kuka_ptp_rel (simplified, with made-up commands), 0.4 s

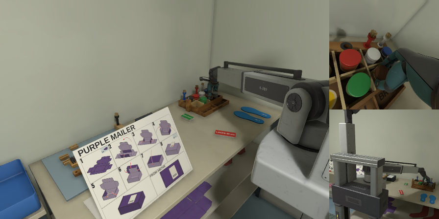R joints 31 79 255 -15 -45 29, 746 -456 66, 2 4 -100, 61 -79 -2, 43, tips 17 14 122, 24 72 123, 6 73 123, -8 29 65, -17 31 57. Torso joints 706. Base. Camera -70 693 675, 66 -59 -46, -67 -74 -2

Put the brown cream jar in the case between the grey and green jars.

GRIP(58.6)
SET_thumb({thumb_x -0.6, thumb_y -8.0, thumb_z -0.8})
SET_index({index_x -0.2, index_y 10.1, index_z -0.9})
SET_middle({middle_x 0.1, middle_y 11.3, middle_z -0.2})
SET_ring({ring_x 0.0, ring_y -0.1, ring_z 4.3})
SET_little({little_x -0.5, little_y 0.0, little_z 1.5})
